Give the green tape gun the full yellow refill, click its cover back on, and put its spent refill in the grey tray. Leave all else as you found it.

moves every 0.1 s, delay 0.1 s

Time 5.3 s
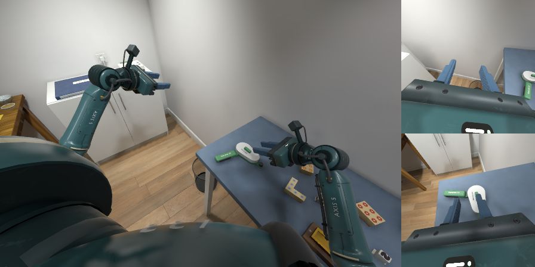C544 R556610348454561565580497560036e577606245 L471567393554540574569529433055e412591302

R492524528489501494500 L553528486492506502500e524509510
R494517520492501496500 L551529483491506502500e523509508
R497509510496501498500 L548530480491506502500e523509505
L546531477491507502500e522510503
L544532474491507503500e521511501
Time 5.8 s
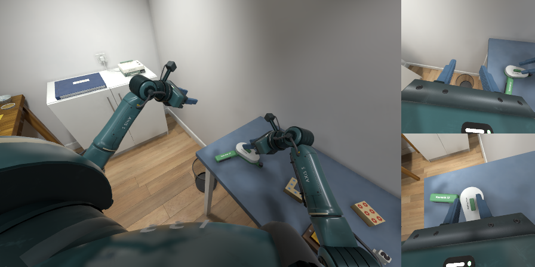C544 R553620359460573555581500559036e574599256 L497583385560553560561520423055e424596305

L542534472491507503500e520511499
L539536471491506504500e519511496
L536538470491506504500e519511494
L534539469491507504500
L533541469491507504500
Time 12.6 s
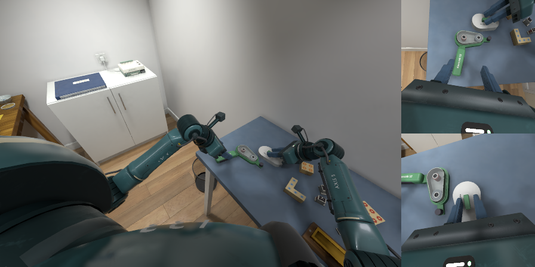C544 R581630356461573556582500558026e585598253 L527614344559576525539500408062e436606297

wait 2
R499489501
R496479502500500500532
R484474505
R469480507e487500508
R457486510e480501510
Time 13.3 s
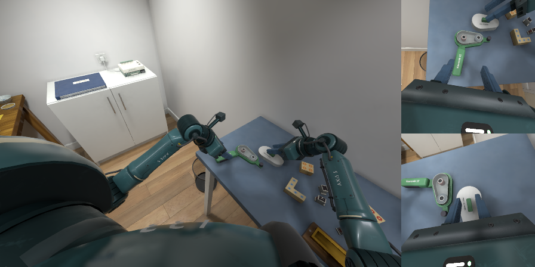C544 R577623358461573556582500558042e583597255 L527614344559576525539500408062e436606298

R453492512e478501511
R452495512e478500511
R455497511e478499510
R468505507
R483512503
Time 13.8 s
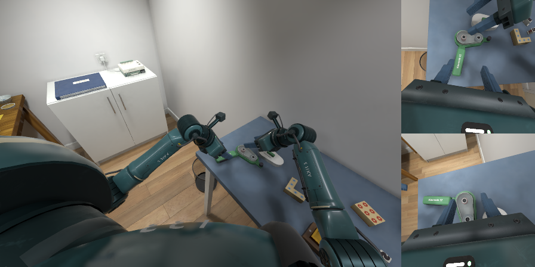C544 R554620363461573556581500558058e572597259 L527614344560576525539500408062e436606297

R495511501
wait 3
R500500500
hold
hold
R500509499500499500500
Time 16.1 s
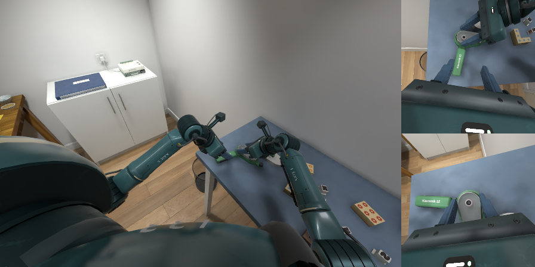C544 R551631364460573555581500559051e571598258 L527614344559576525539500408062e436606297

R500490500
R500487500
R500484500
R509483496e504500499
R524485489e511503493
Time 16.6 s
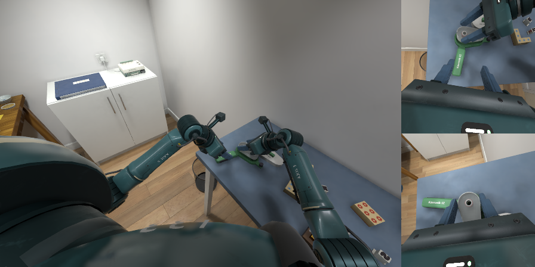C544 R552624363460573555581500559051e573598259 L527614344560576525539500408062e436606297

R537487483
R544487479
R546486478
R546486478e524499486
R540487482e519498489
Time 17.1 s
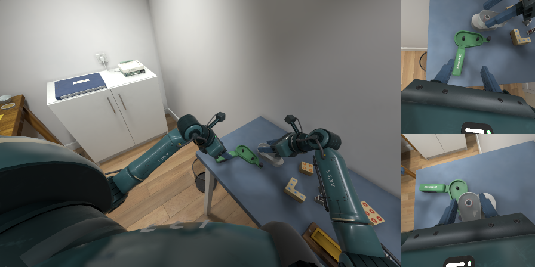C544 R574617352460573555580499559051e585599251 L527614344560576525539500408062e436606297

R531490486e515498492
R519494491499500500500
R508498496
hold
R500500501
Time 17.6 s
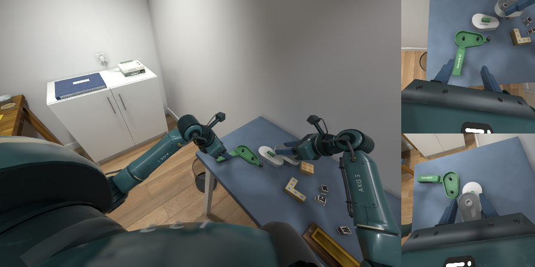C544 R583614348460573555580500559051e589598248 L527614344559576525539500408062e436606297

hold
B500499498
B500495494
B500490487
B500484479
B500479472
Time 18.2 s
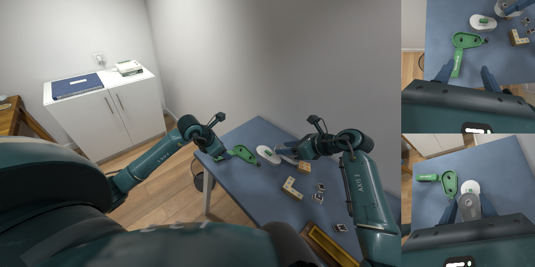C544 R583614348460573555580500559051e591598247 L527614344560576525539500408062e438606298

B500474467
B500470462
B500467457
B500464454
B500463452
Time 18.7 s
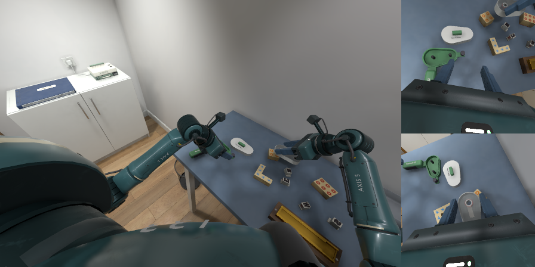C544 R583614348460573555580500559051e591598246 L527614344559576525539500408062e439606298

B500462451
B499462450
B499462451
B500464453
B500467456
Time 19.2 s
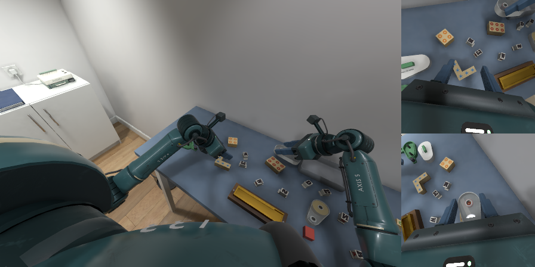C544 R583614348459573555580500559051e591598247 L527614344559577525539500408062e439606298

B500470460
B500473465
B500477471
B500483477
B500488484
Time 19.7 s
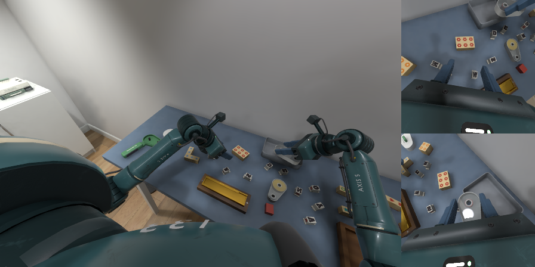C544 R583614348459573555580500559051e590598248 L527614344559577525539500408062e437606298

B500494492
hold
hold
hold
hold
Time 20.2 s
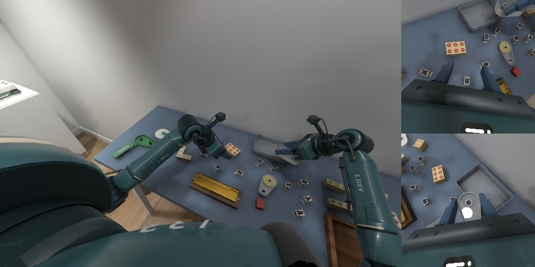C544 R583614348460573555580500559051e589598249 L527614344559576525539500408062e436606297

hold
L511500495500497500500
L523500490500493500500
L535501484500490500500
L541502480500488500500
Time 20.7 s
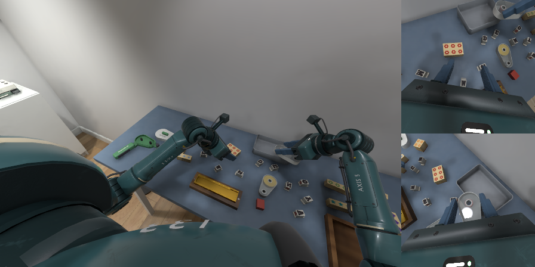C544 R583614348460573555580500559051e589598249 L533614342558576528545500410062e444608296

L543502479501487500500e536500504
L542503480501487500500e521481533
L541506482500488500500e516462556
L540510482500487500500e526454556
L539513482500487500500e539457541
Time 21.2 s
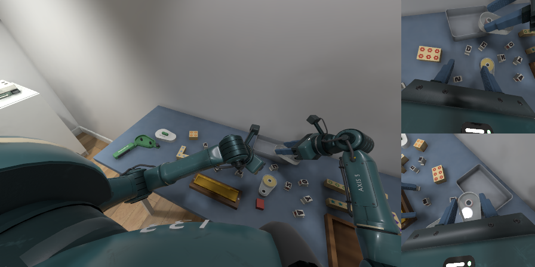C544 R583614348460573555580500559051e589598249 L555616331550576541563500423062e459597312

L540515481500487500500e548465523
L531517485499490500500e541476510
L518519491499495500500e524487503
L506516497499498500500e508495501
Le502498501
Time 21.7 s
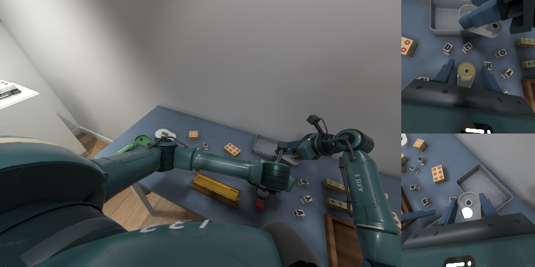C544 R583614348460573555580500559051e589598249 L570625324542577549575501434062e475586318

hold
hold
hold
L500508500e500499501
L500515499500500499500e500497502
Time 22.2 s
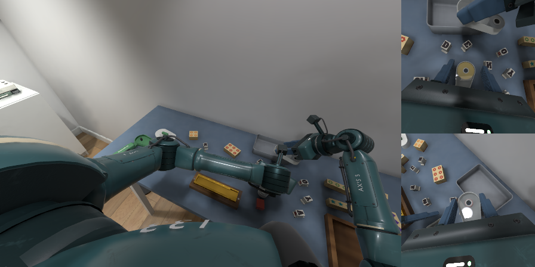C544 R583614348460573555580500559051e589598249 L570627324542577548576500435062e475586319

L500516500e501497502
L500512500e501498501
L500509500e501499500
L500506500e501499500
Le501499500
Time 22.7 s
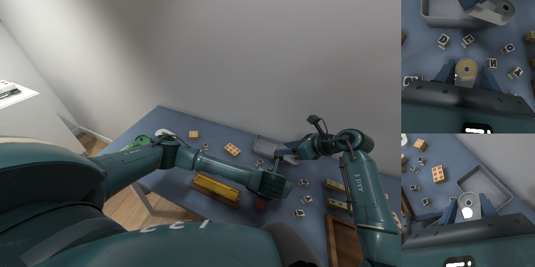C544 R583614348460573555580500559051e589598249 L570633324542576549576499435062e476585319

L500501500
hold
hold
L500500500500500500460
L500500500501500500460
L500500500501500500460
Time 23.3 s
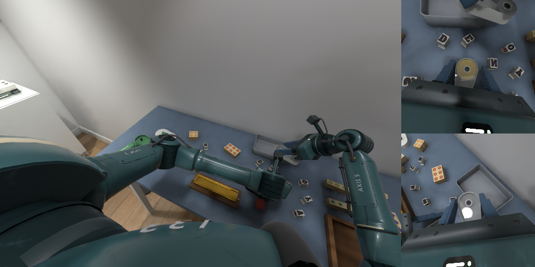C544 R583614348460573555580500559051e589598249 L570633324542576549576500435052e476585319

L500501499500500500460
L500501499500500500490
L500501500500500500490
L500501500500500500490
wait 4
L499487500e503486509
L496473502500499501500e505471518
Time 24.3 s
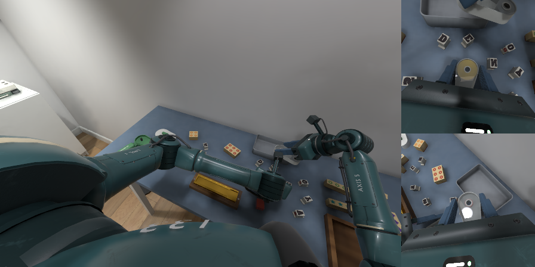C544 R583614348460573555580500559051e589598249 L570633324542576549576500435051e476583320

L484466509500493500500e498468521
L469469515500487500500e484478518
L456475519500483500500e476486514
L450480523500481500500e473483515
L447484524500479500500e471482514
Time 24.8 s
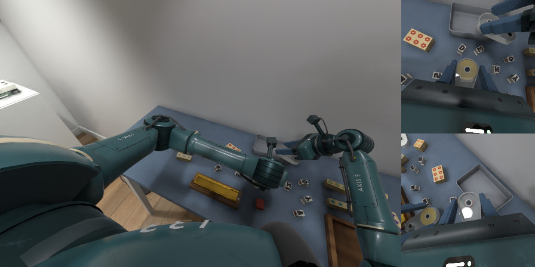C544 R583614348460573555580500559051e589598249 L556618330533576556586500450051e468571330

L445486524500478500500e471479513
L444488524500478501500e471475512
L443491524501478501500e470476510
L443494524500478501500e469478507
L443497524500478500500e467482504
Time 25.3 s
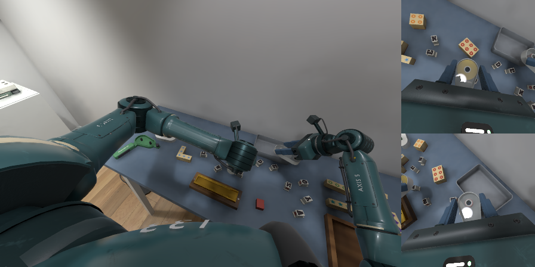C544 R583614348460573555580500559051e589598249 L528612342510576565599500485051e452560335

L443497524500478500500e465489500
L443499523500478500500e464494497
L443500522500478501500e464496495
L443500522501478501500e465496493
L443500521501478501500e465496491
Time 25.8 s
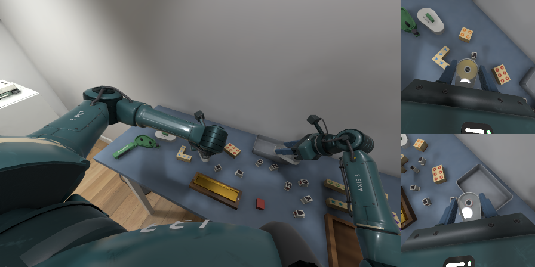C544 R583613348460573555580500559051e589598249 L499611354484576563597500524051e433556334

L443500521500478500500e467494490
L444502521500479500500
L445503521500479500500
L445505520500479501500
L445508519500479501500
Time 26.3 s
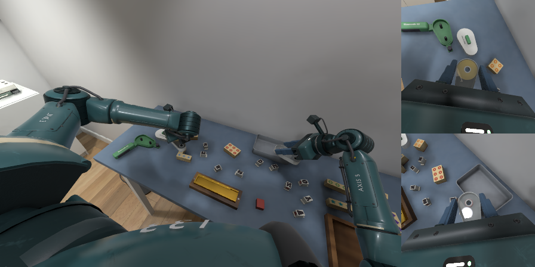C544 R583613348460573555580500559051e589598249 L470612365461576553581500559051e417554328

L445510519501479500500
L446511519501479500500
L447513519500479500500e487497492
L451513518500480501500e492497495
L464515513500486501500
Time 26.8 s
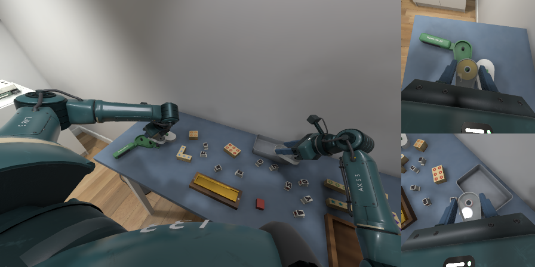C544 R583614348460573555580500559051e589598249 L441618375444576534553501585051e409553323

L479517507500492500500
L492512502
hold
hold
L500500500
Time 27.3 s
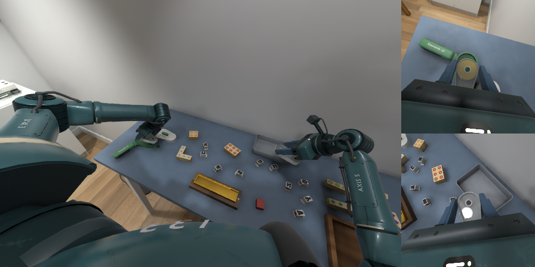C544 R583614348460573555580500559051e589598249 L434624378441575528544501590051e409554323

hold
hold
L488505505500499500500
L478509510
L481510508
L493507503
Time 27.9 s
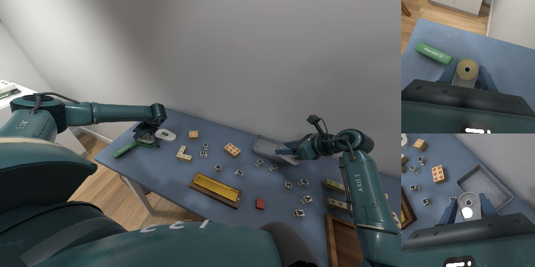C544 R583614348460573555580500559051e589598249 L428627381440576527543501590051e408555322

L500505500
L501506500
L500508500
L500509500
L500508500
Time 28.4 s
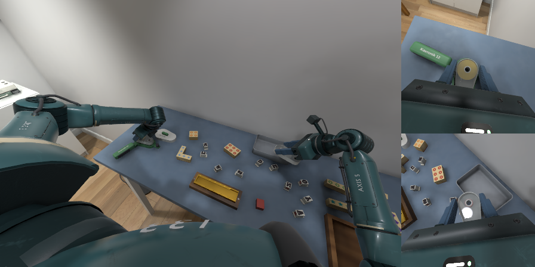C544 R583614348460573555580500559051e589598249 L427631381440575528543501590051e409556322

L500506500
L500504500
hold
hold
L500500500
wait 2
L500500500500500500510
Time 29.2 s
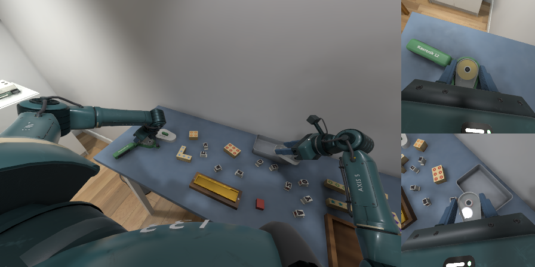C544 R583614348460573555580500559051e589598249 L427632381441576528543501590051e409557322

L500500500500500500505
hold
hold
L501494500
L501485500
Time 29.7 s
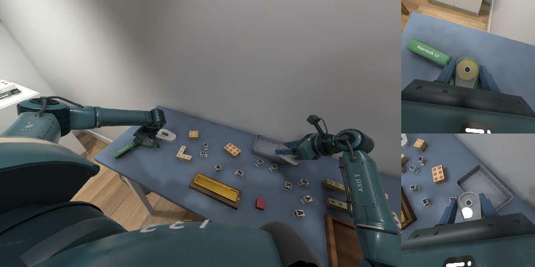C544 R583614348460573555580500559051e589598249 L427632381441575528543501590056e409557322

L510479503
L524482507
L537488510500501499500
L543493511
L544496511500501499480
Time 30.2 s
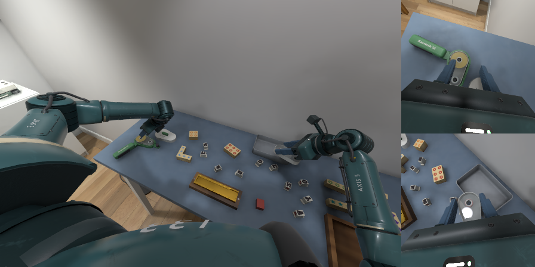C544 R583614348460573555580500559051e589598249 L440624384442576528544500590056e416557327

L545497512e537503517
L537499510
L526503507
L514504504
hold
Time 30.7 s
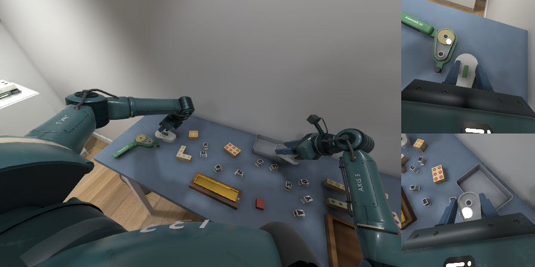C544 R583613348460573555580500559051e589598249 L457624389442576528544500590036e430558332

L501501500
hold
hold
hold
L499508498500501500500
L498515496
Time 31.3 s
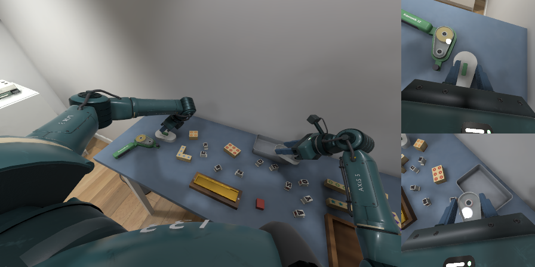C544 R583613348460573555580500559051e589598249 L457624389442576529544500590036e431559332

L498517497
L499513499500500499500
L500509500
L500506500
hold
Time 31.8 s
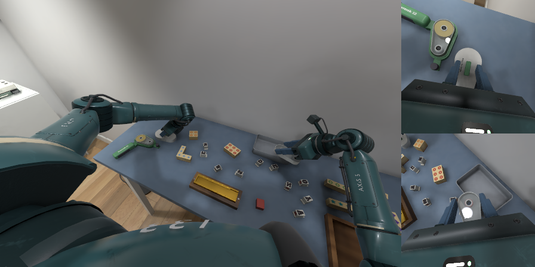C544 R583613348460573555580500559051e589598249 L457631388443577529545500589036e431562332

hold
L500500500
hold
L500500500500500500464
hold
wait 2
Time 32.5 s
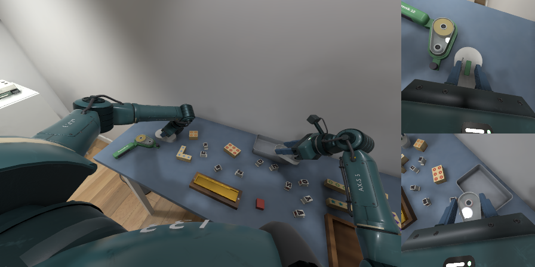C544 R583613348460573555580500559051e589598249 L457632388443577529545500589022e431562332

hold
hold
hold
hold
L500490500
L498479499
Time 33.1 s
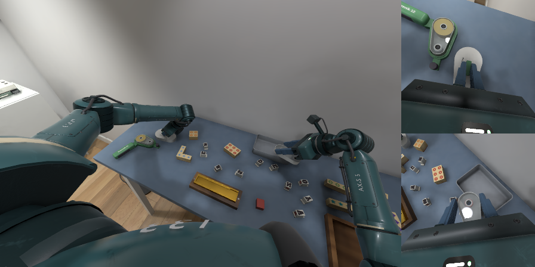C544 R583613348460573555580500559051e589598249 L457632388443577529545500589011e431561332

L489474496
L477476491
L465485486
L459494484500499500500
L459501484
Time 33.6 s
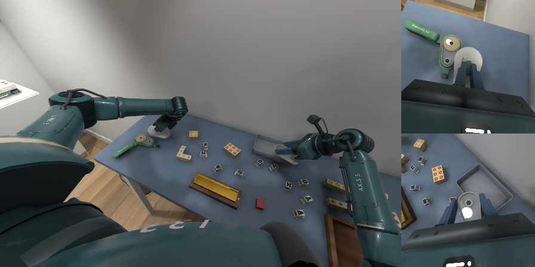C544 R583613348459573555580500559051e589598249 L446621383443577529545499589011e416555327

L464504486
L476509490
L488512495
L496509498
L499504500
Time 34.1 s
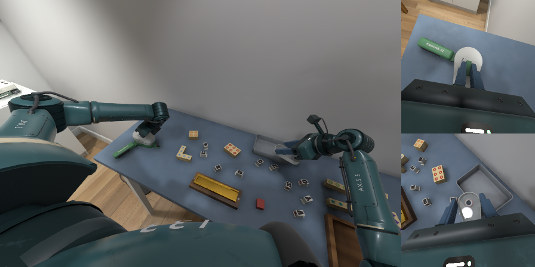C544 R583613348460573555580500559051e589598249 L433625378443577529544499590011e408555322

L500500500500499500500
hold
hold
L499504501
L498507501499499501500
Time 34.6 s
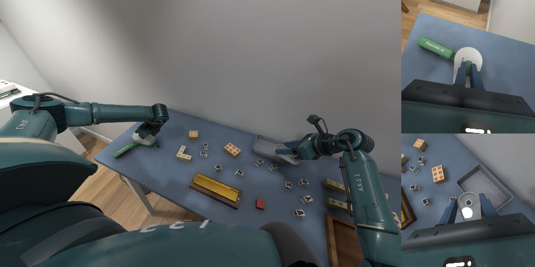C544 R583613348460573555580500559051e589598249 L433625378443577528544499590011e408555322

L499507500
L500505500
L500504500
L500505500
L500506500
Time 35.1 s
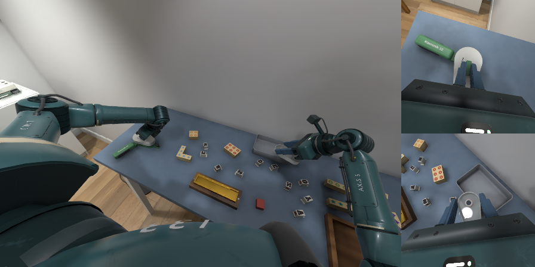C544 R583613348460573555580500559051e589598249 L432628379442576527543501590011e409556323

L500509500
L500511500
L500514500
L499515500
L500513500
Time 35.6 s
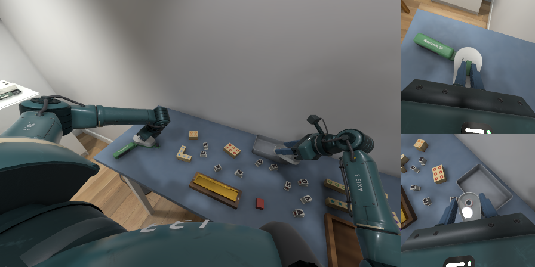C544 R583613349460573555580500559051e589598250 L432629379441576528542500591011e410557324

L500509500
L500504500
L500500500
L500495500
L500494500
